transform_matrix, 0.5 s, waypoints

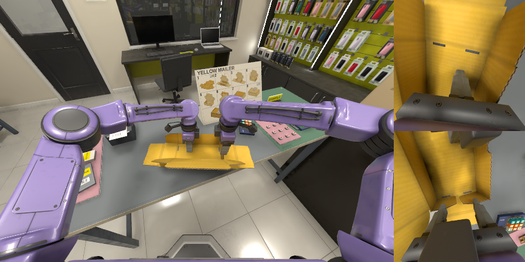R 483 -115 79, 7 0 -100, 100 -3 7, 63. L 507 35 15, -19 1 -98, 98 -3 -19, 0. Base. Head 0 46. Camera 126 0 534, 70 0 -72, 0 -100 0
right matrix: 0.030 0.997 0.071 0.483 1.000 -0.030 -0.005 -0.115 -0.003 0.072 -0.997 0.079; gripper: 0.063
left matrix: 0.034 0.981 -0.192 0.507 0.999 -0.034 0.005 0.035 -0.001 -0.192 -0.981 0.015; gripper: 0.000
base: 0.000 0.000 0.000
head: -0.002 0.801

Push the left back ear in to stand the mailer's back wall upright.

right matrix: 0.039 0.999 -0.014 0.479 0.999 -0.039 0.001 -0.113 0.001 -0.014 -1.000 0.065; gripper: 0.051
left matrix: 0.041 0.978 -0.206 0.506 0.999 -0.041 0.004 0.034 -0.005 -0.206 -0.979 0.005
base: 0.000 0.000 0.001
